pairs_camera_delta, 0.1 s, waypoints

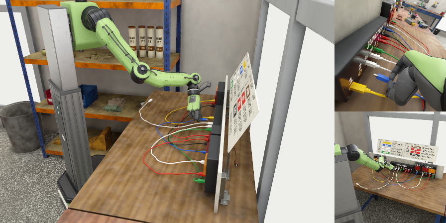R 169 51 1410, 26 91 33, -33 41 -85, 0, tips 17 38 106, 19 53 108, 7 45 63, -10 44 56. Base. Camera 697, 0 -90 -44

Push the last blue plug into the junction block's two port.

position x=+8 y=+1 z=-2 rotation rx=-0.3 ry=-0.4 rz=-0.1 grip=+1 thumb thumb_x=+1 thumb_y=+6 thumb_z=-3 index index_x=+1 index_y=-6 index_z=-3 middle middle_x=+0 middle_y=-1 middle_z=+0 ring ring_x=+0 ring_y=+0 ring_z=+0 | base forward=+0 left=+0 turn_left=+0.0
